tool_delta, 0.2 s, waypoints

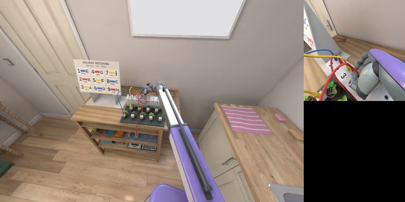R -109 638 772, -67 68 -30, -29 14 95, 0, tips 17 37 103, 19 59 104, 7 32 69, -7 28 63, -17 31 55. Base. Head 18 43. Camera 1686, 0 68 73, 100 0 0

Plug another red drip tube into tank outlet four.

R498502504500500500500t502509495i501492495m500500500r500500499l501500501 B500500500
